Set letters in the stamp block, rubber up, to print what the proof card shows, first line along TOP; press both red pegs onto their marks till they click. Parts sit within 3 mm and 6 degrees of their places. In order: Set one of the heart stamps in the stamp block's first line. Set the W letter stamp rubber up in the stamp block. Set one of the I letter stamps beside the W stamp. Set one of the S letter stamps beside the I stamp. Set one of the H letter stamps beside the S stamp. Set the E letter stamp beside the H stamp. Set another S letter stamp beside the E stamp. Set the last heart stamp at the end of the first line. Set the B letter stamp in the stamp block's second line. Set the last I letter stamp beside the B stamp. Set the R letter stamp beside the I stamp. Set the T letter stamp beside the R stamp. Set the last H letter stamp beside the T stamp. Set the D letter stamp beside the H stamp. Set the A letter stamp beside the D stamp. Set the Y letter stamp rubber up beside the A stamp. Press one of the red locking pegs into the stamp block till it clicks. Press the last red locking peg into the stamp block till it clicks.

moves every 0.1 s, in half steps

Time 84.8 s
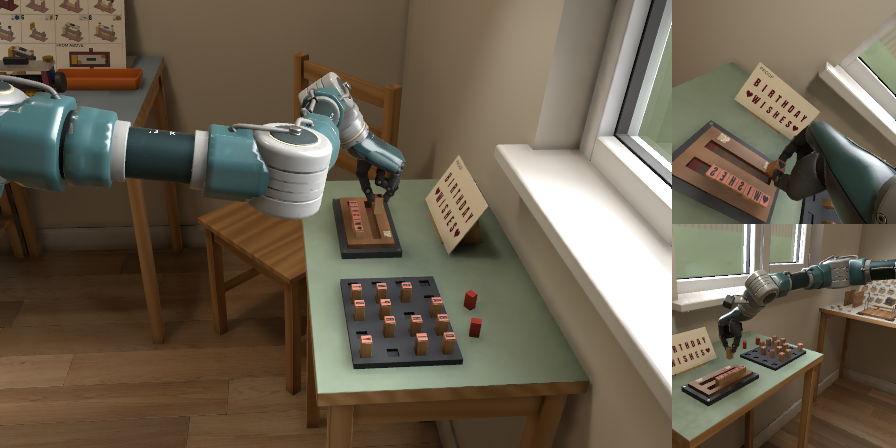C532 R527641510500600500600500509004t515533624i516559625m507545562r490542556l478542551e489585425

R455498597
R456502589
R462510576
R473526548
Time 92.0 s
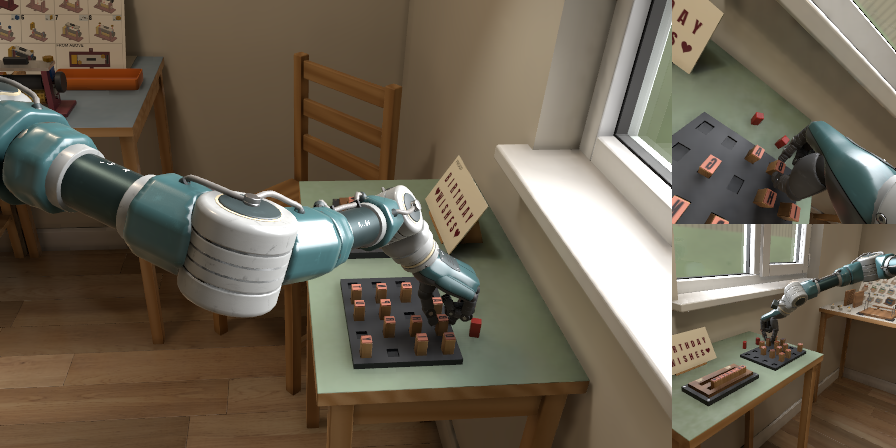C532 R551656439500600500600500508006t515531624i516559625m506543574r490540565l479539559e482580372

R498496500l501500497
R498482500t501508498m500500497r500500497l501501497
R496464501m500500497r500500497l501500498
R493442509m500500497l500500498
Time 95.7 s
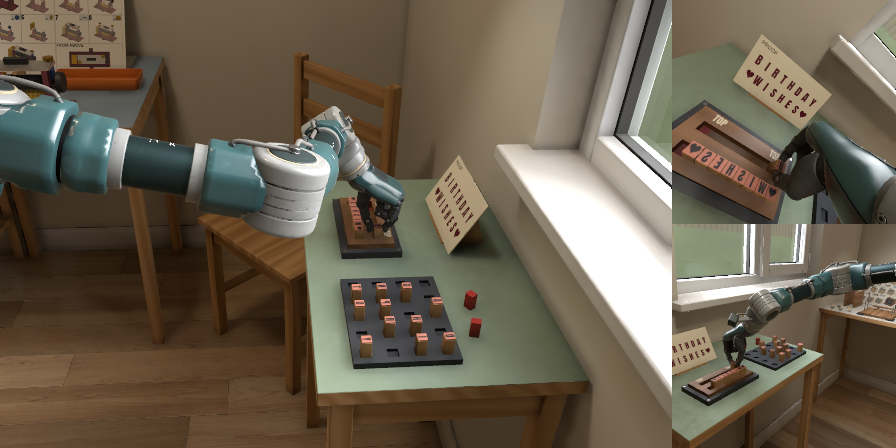C532 R529655502498600501600502507005t515532624i516559625m507545563r490543556l478542551e489590420

R498506498
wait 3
Rt500504499i500497499
Rt499500500i500499500
Rt500499500i500501500
Rt500498500i500502500
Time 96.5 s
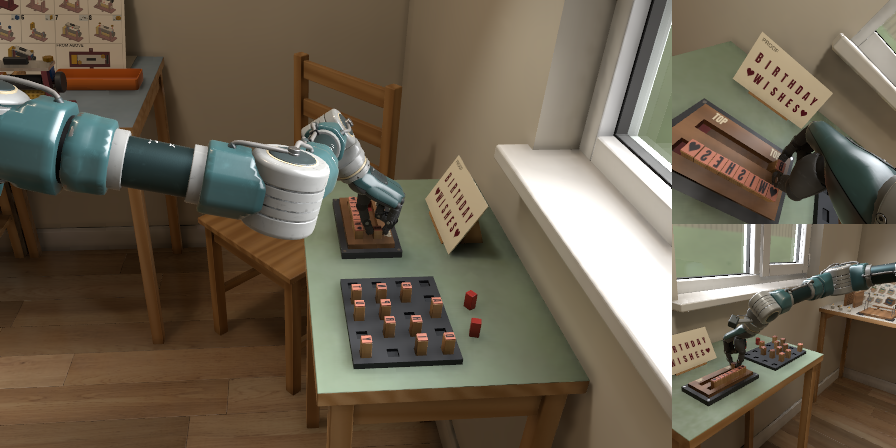C532 R529656502498600501600502507007t515531624i516560625m507545563r490543556l478542551e489590420

Rt501498500i500502500
Rt500498500
R496498501t500499500i499502500m500500502r500499501l500499501
Ri500503500m500499505r500499502
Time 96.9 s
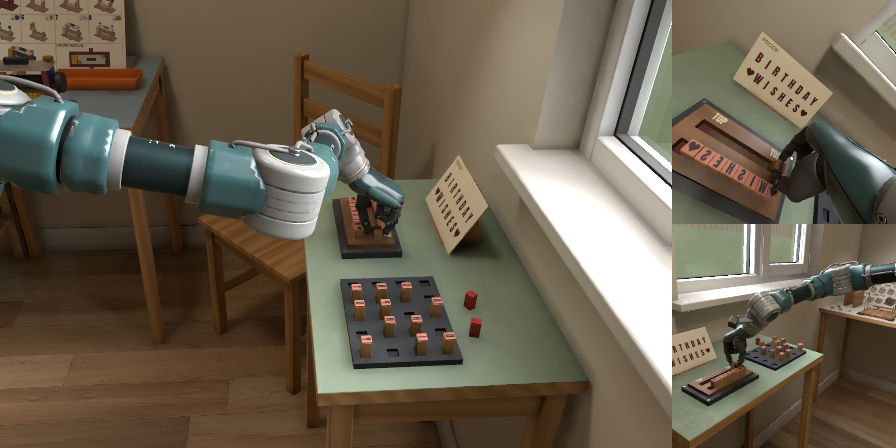C532 R529656502498600501600502507010t515529624i515563625m507545564r490543556l478541551e489590420

R496490501m500499504r500498506l501498505
R498474500i500502500m500499507r500499504l501499504
R501460490r500499507l501498504
R502452471m500500505r500499505l500499504
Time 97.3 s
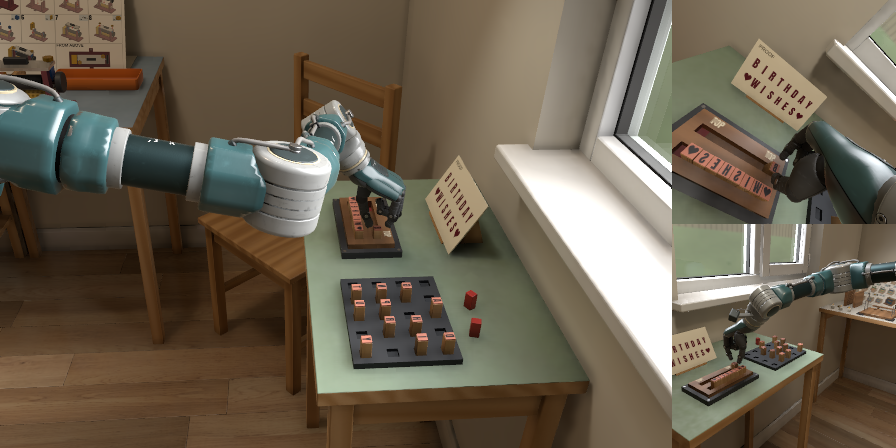C532 R529651501498600501600502507010t515529624i515565625m507543572r490541563l479539556e489589419

R506460443r500499503
R512476415m500500502r500500502l500501502e505476424
R516492399
R517498393
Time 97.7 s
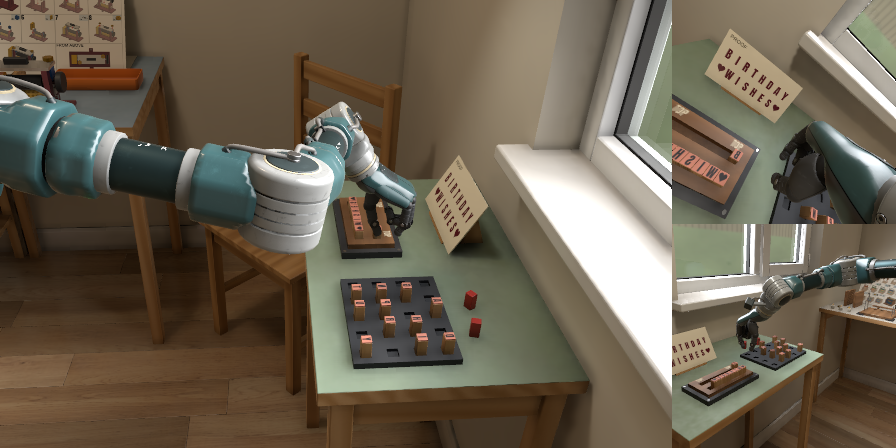C532 R532646484498600501600502507010t515529624i515565625m507543574r490540566l479539559e490584404

R515500391500498498500l500500501
R515500391
R515500391
R515502391498500500500
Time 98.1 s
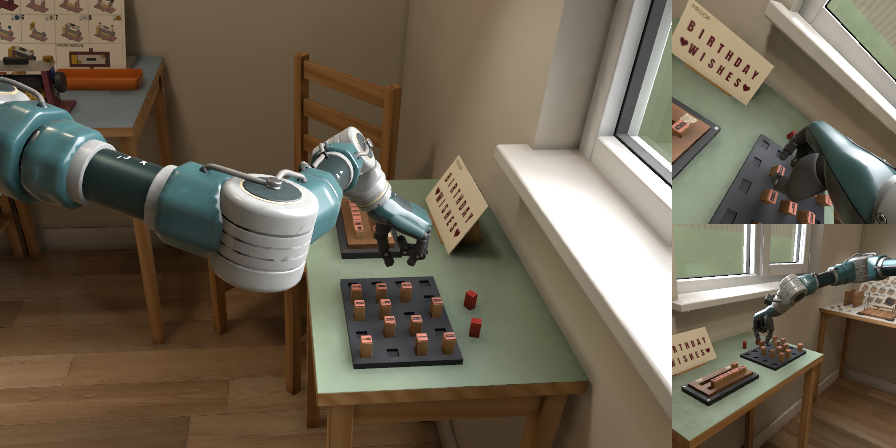C532 R535647461499600501600501508010t515529624i515565625m507543574r490540566l478539560e487582384

R515500391
R515500391
R517500393500498498500
R515504395
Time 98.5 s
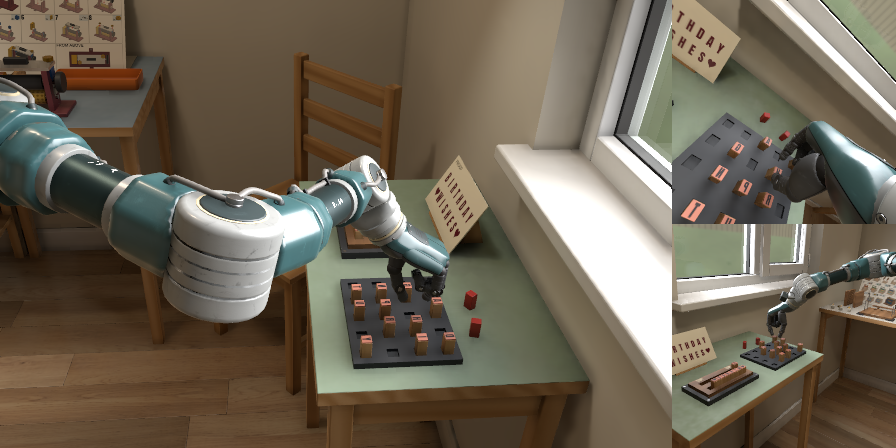C532 R539647439500600500600500508010t515529624i515565625m507543574r490540566l478539560e480577367

R511514411
R507530438
R503540467
R500540486
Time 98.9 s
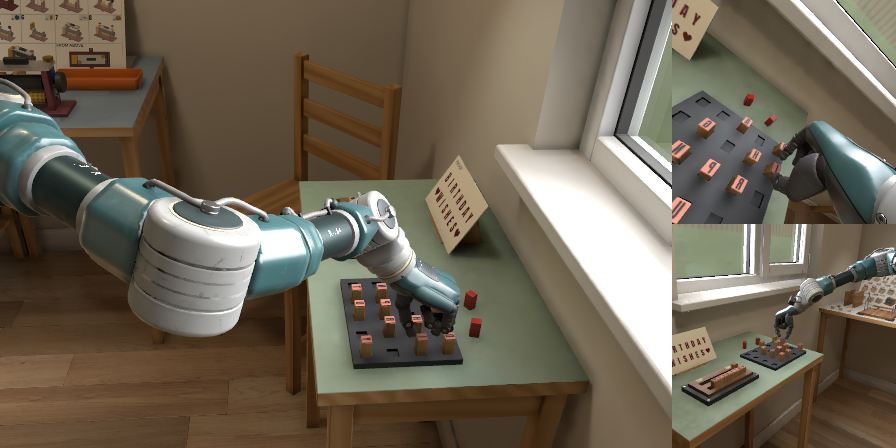C532 R541653428500600500600500509010t515529624i515565625m507543574r490541566l478539560e475575360

R498528498
R496512501
hold
hold
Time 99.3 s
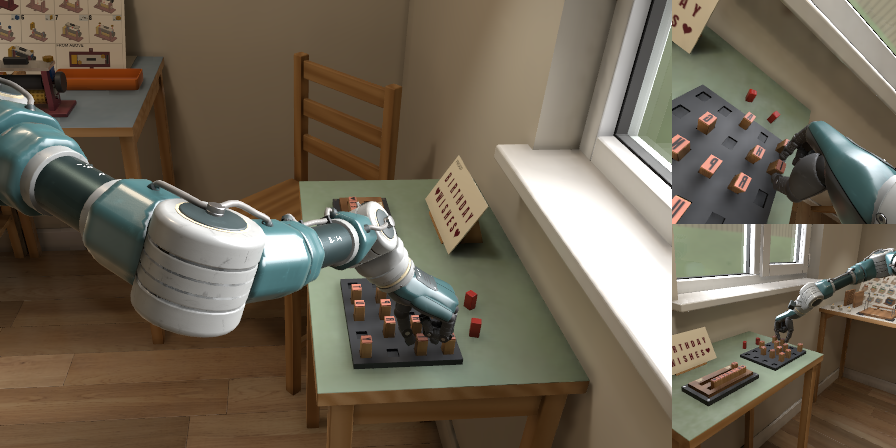C532 R541656428500600500600500509010t515529624i515565625m507543574r490540566l478539560e475576361

hold
Rt500502500i500498500
Rt500504500i500496500
Ri500496500
Rt500504500i500495500
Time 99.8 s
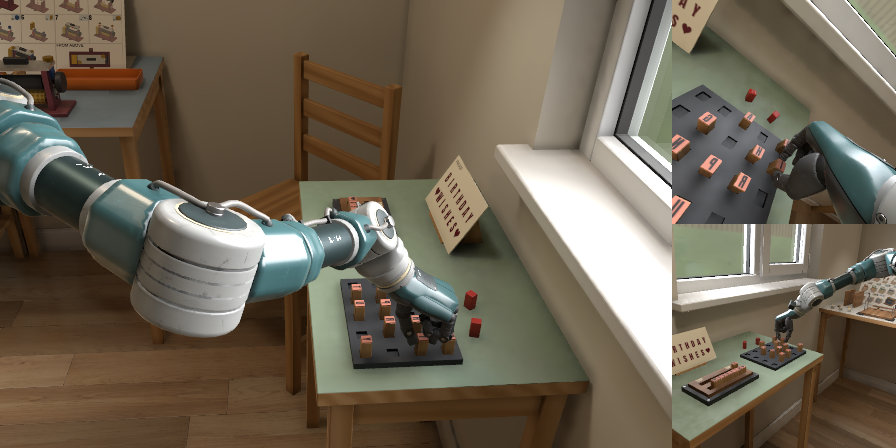C532 R541656428500600500600500508005t515532624i515562625m507543574r490541566l478539560e475576361

Rt500503500i500495500
Rt500500499i500499500
Rt501505498i501495498m500500499r500500499l501500499
Rt501509497i501492497m500500497r500500497l501500497
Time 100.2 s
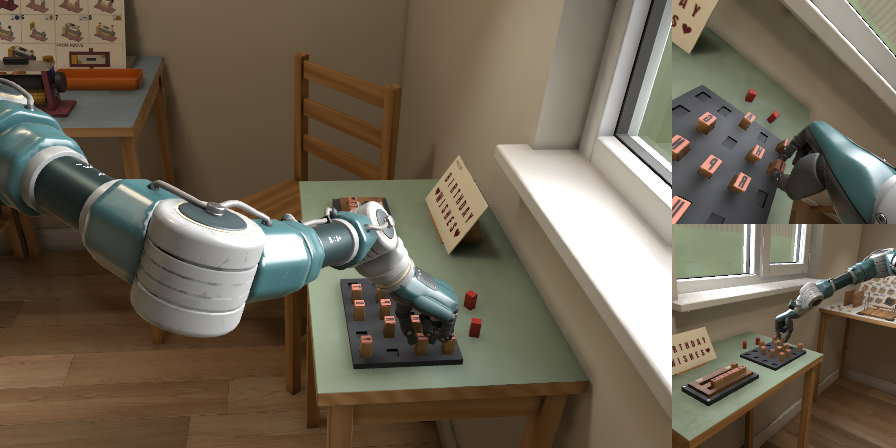C532 R541656428500600500600500508004t515533624i516560625m507543574r490541566l479539559e475576361

R498496500
R498482500m500500497r500500497l501500497
R498464502m500500497r500500497l501500497
R495442511m500500497
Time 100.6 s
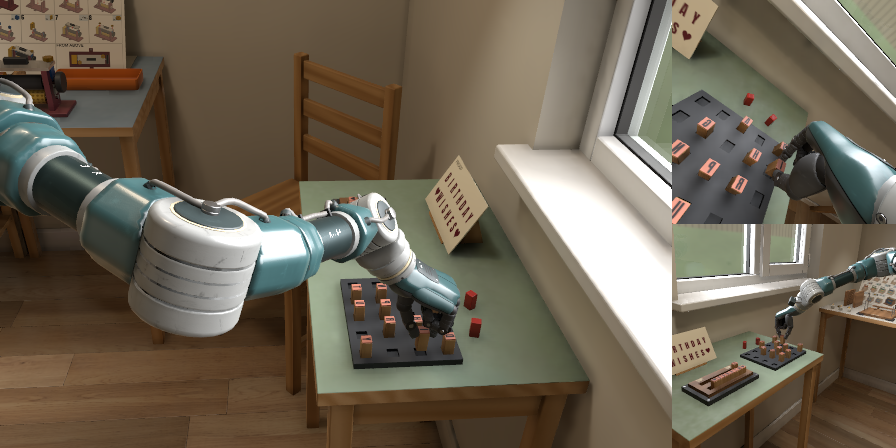C532 R541651428500600500600500508003t515533624i516560625m507543570r491540562l480539555e475575360

R493432523m500500497r499500497l500500498
R490442554
R484464583t500507498m500500497r500501497l500500498e533508546
R481482606
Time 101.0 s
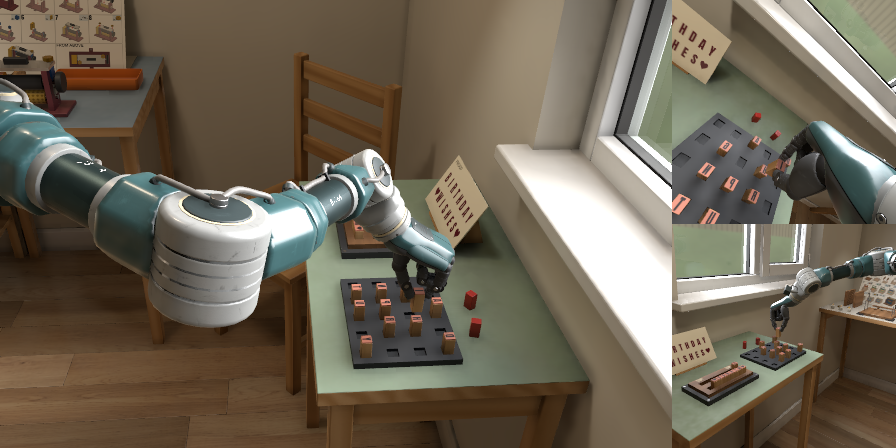C532 R539642440500600500600500508004t515533624i516560625m507544566r490541559l479539553e477575364

R482490612m500500497r500501498l500501498
R480498612
R480498612
R480498612t501507498m500501499r500501499l500501499
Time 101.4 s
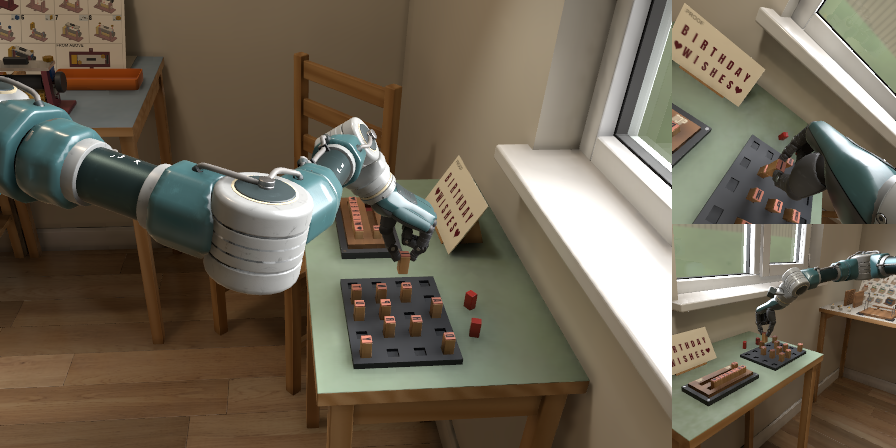C532 R535641463500600500600500509004t515533624i516560625m507544564r490541557l479540552e486579380

R478496612e528518593
R478498612500500500500e525510602
R480496612m499501499r499501499l500501500
R480496612
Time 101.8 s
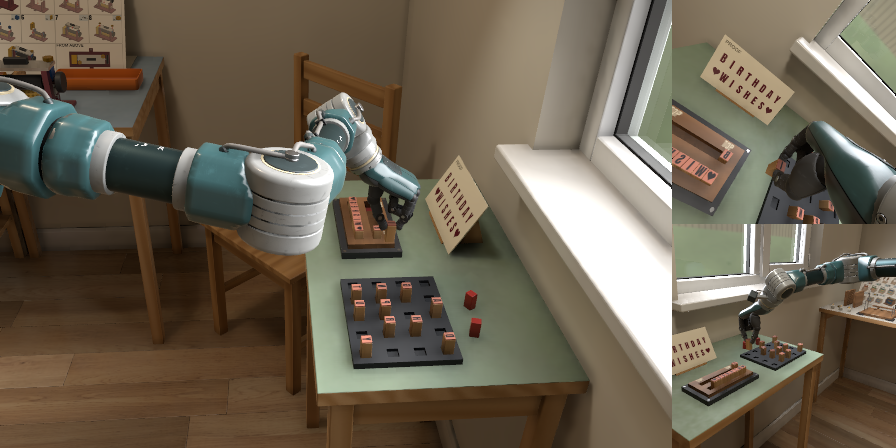C532 R532641486499600500600501508004t515533624i516560625m506545563r490542556l478542551e490582400

R479498610
R480502600
R482508587
R486522559
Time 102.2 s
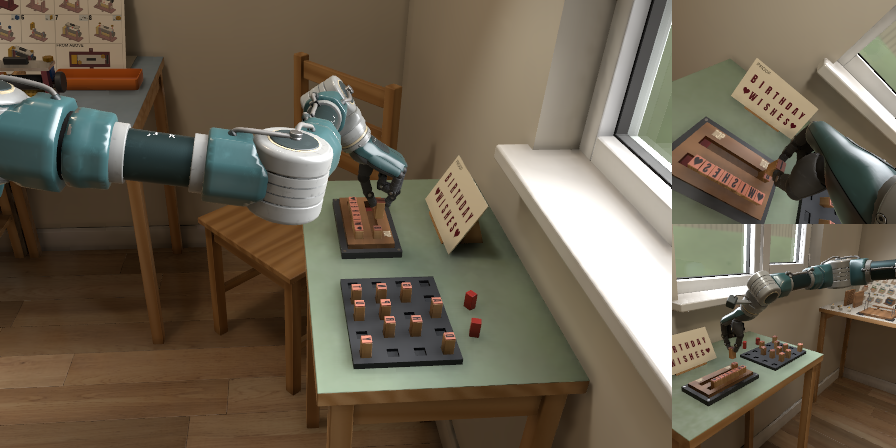C532 R528642506499600500600501508004t515533624i516560625m506545563r490543556l478542551e490585420

R490538532
R495540507
R497530496
R497516494e500500500
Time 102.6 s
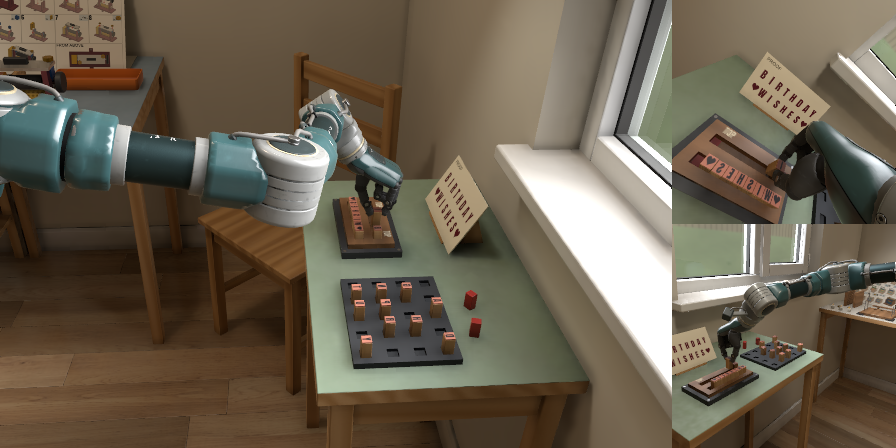C532 R528650508499600500600501508004t515533624i516560625m506545563r490543556l478542551e489589424

Re500496502
hold
hold
hold
R498500500502502498500
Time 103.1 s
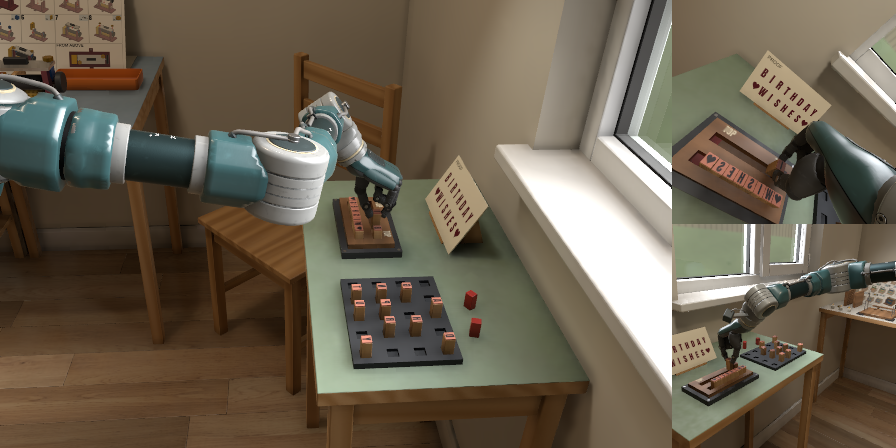C532 R528650508500600500600500508004t515533624i516560625m506545563r490543556l478542551e489588424

R496502499503502492500
R494506499503502490500
R496508499
R496508501
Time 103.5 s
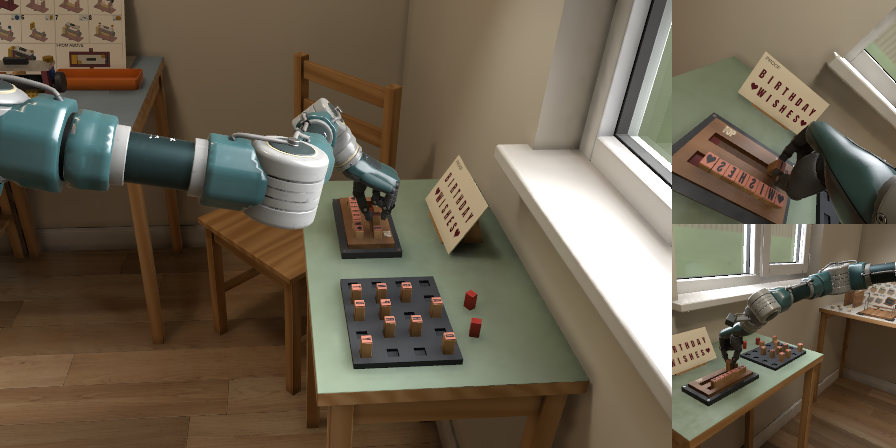C532 R528651508504600501600495507004t515533624i516560625m506545563r490543556l478542551e489589424

R498508500
R498508498
R497508496
R497508494
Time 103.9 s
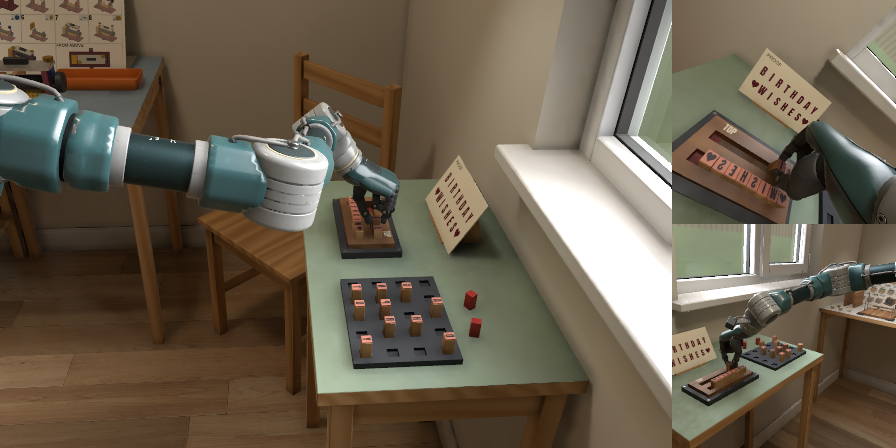C532 R528653507504600501600496507004t515533624i516560625m506545563r490543556l478542551e488590424

R497508492
R497508494
R497508496
R498506498
